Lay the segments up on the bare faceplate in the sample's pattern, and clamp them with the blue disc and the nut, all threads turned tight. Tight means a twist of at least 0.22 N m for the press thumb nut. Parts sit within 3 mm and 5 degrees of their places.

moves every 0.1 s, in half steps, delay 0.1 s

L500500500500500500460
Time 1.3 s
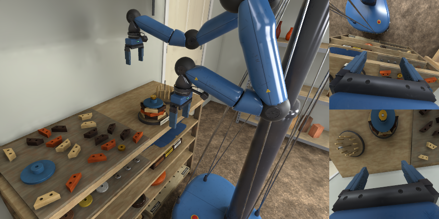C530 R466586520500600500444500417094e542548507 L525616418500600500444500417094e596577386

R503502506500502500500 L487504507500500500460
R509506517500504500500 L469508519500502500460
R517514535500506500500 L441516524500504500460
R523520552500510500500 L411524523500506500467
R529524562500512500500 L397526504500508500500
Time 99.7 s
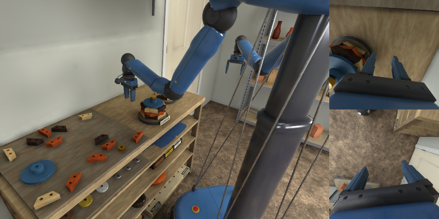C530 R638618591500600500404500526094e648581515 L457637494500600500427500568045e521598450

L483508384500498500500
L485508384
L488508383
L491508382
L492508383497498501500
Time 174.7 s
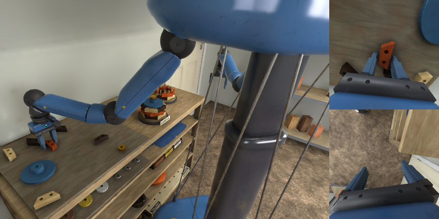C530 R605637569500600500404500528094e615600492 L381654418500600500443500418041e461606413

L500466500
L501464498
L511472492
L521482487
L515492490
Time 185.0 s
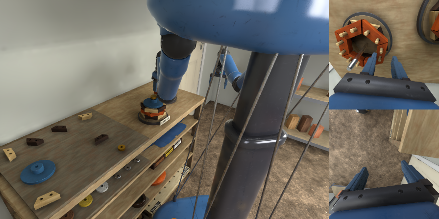C530 R606637569500600500404500528094e615600492 L496635545489599511431501428042e509606464

L392498451498486499503
L390502447500486500500
L395502441503486499500
L401504435504486500500
L406504426503486502500
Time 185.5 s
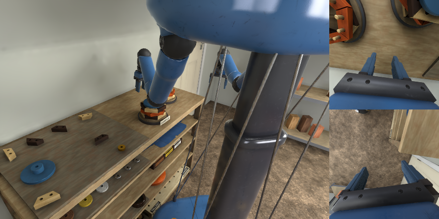C530 R605637569500600500404500528094e615600492 L466635530489599511441502419045e498610455

L409506421503486502500
L413506419503486502500
L415508415500486500500
L418508413497486501500
L419508411499486502500
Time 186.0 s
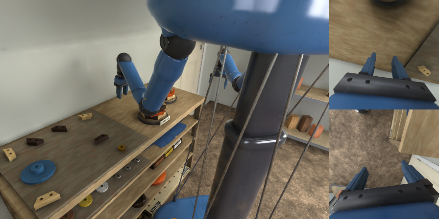C530 R606637569500600500404500528094e615600492 L441636508487599511452504412045e491614442

L420510409499486502500
L420508409497486498500
L420508409496486495500
L420510409497486498500
L422510410497486498500
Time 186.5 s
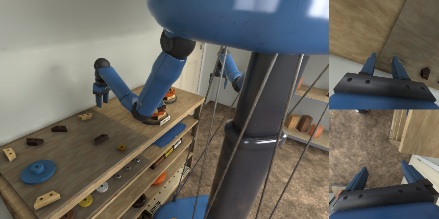C530 R606637569500600500404500528094e615600492 L419639482488599508465503406045e483615433

L422508410494486494500
L423508408493486492500
L423508408494486490500
L422508410496486491500
L422508410497486494500
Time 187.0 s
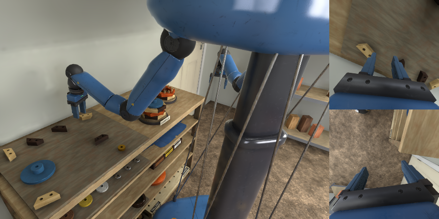C530 R606637569500600500404500528094e615600492 L394642455495600502479501402045e468609427

L422508410497486496500
L422508410497486496500
L422508410499486497500
L421508412498486499500
L428508420498488499500
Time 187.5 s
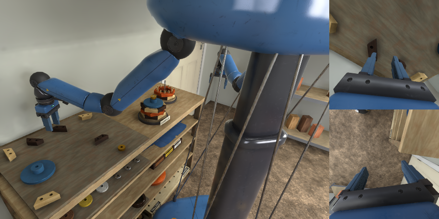C530 R606637569500600500404500528094e615600492 L374645432500600500491500400045e451596418

L442508435500490500500
L464504459500492500500
L484500484
hold
hold
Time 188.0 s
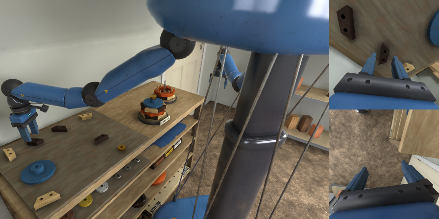C530 R605637569500600500404500528094e615600492 L363646420501600500498500400045e443587414

hold
hold
hold
L500500500
hold
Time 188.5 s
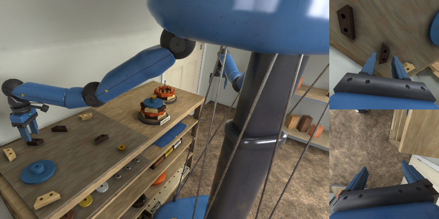C530 R605637569500600500404500528094e615600492 L363646420500600500498500400045e443587414

hold
L500512500
L498524499
L498528499
L501528498502498501500
L501528498
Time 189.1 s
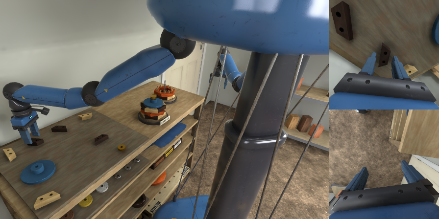C530 R605637569500600500404500528094e615600492 L363652420500600500499500400045e442587414

L500522500499500502500
L500510500
L502504501500500500500
hold
L500498500500500500460
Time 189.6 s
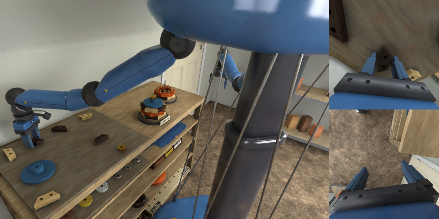C530 R606637569500600500404500528094e615600492 L363656420500600500499500400045e442587414

L501498498500500500460
L501500498500500500460
L500500500500500500460
L500498500500500500472
hold
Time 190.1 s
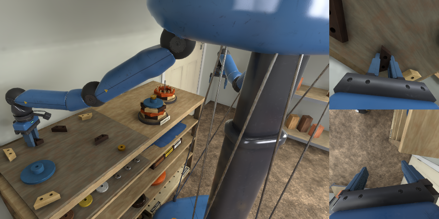C530 R605637569500600500404500528094e615600492 L363655420500600500499500400025e442587414

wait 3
L500500500
hold
hold
L500474500
L503448504
L521438523501502503500
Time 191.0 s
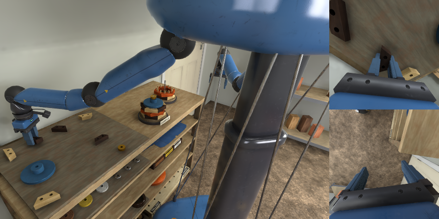C530 R605637569500600500404500528094e615600492 L364648421499600500499500400025e443588414

L542442547502502505500
L562462569501502507500
L576482584501504507500
L582494590503504506500
L581494589503504506500
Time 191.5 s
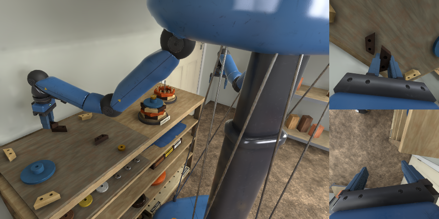C530 R606637569500600500404500528094e615600492 L381641439492600501496501400025e460604421

L581494589504504505500
L581494592504504505500
L581492592506504506500
L581492592506504506500
L581494592507506504500
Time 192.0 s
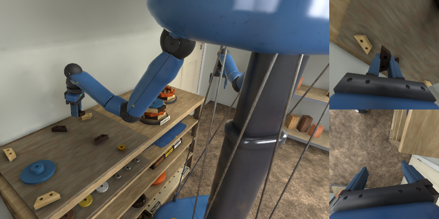C530 R606637569500600500404500528094e615600492 L406638467486599507491505401025e477613428

L581494589507506504500
L581492589508504502500
L581492592509504500500
L582492590505504498500
L582492590505504496500
